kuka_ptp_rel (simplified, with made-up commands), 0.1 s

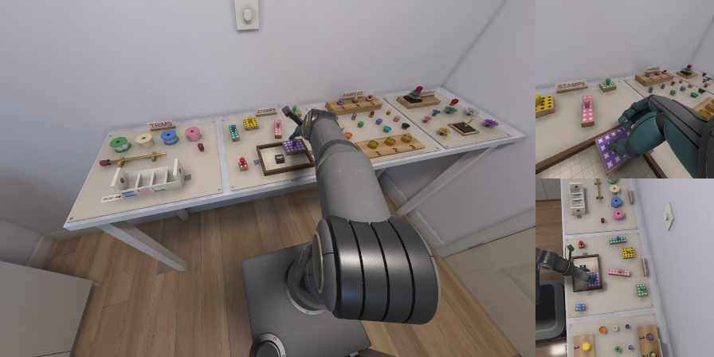R joints 39 -17 22 124 13 25 43, 475 -75 79, 45 35 -82, 58 -82 -3, 28, tips 12 19 104, 18 60 105, 3 59 105. Torso joints 316. Camera 12 140 476, 60 -15 -79, -25 -97 0

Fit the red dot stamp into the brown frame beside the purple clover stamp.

PTP_REL {A1 -1.29, A2 -2.52, A3 1.10, A4 1.30, A5 0.45, A6 0.84, A7 0.86}
GRIP(28.6)
